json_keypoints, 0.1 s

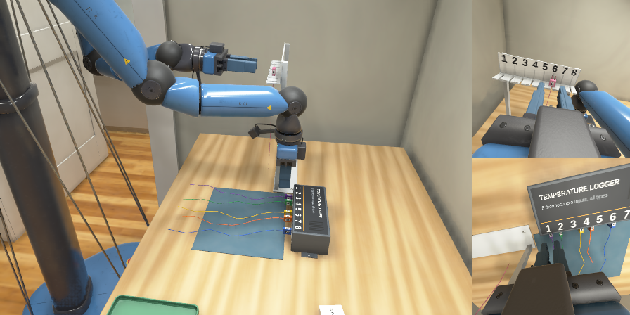R 584 -253 75, 0 0 -100, -34 -94 0, 13. L 525 -96 348, 94 -33 -7, -33 -94 1, 28. Base. Camera 301 -1018 609, 17 85 -50, 98 -19 0
{"right": {"points": [583.6, -252.9, 195.4, 589.3, -237.5, 75.4, 578.1, -268.3, 75.4]}, "left": {"points": [411.5, -56.2, 355.9, 516.6, -118.5, 347.9, 532.5, -72.8, 347.3]}, "base": [0.0, 0.0, 0.000]}

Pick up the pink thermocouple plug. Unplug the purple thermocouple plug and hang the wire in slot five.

{"right": {"points": [583.5, -253.2, 195.1, 589.2, -237.8, 75.1, 578.0, -268.6, 75.1]}, "left": {"points": [412.8, -58.0, 356.2, 517.6, -121.2, 355.4, 533.9, -75.6, 355.6]}, "base": [0.0, -0.1, 0.000]}
